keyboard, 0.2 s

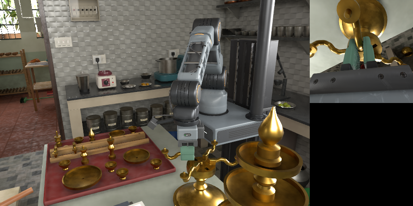R 83 365 630, 3 100 0, 8 -1 100, 11. Base. Camera 528, -1 31 95, 100 3 0

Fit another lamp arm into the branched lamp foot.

> f4 x11
